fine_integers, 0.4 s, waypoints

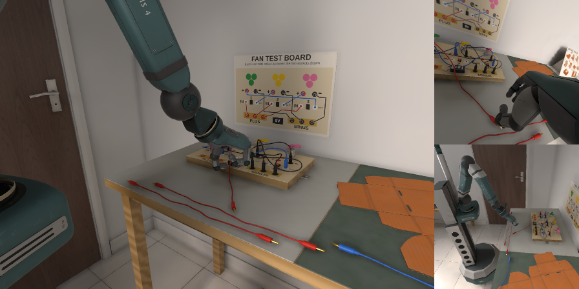R 456 -256 105, 28 13 -95, 54 -84 4, 10, tips 18 29 106, 17 66 108, 7 43 74. Base. Camera -124 -415 364, 90 30 -31, 31 -95 -3
45580,-25624,10487,-29304,-8619,-4746,1049,1777,2883,10648,1737,6553,10806,654,4309,7395,0,0,0

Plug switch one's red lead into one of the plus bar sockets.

44212,-26547,2445,-29322,-7047,-5209,1042,1775,2891,10646,1788,6445,10757,652,4326,7371,8,0,0
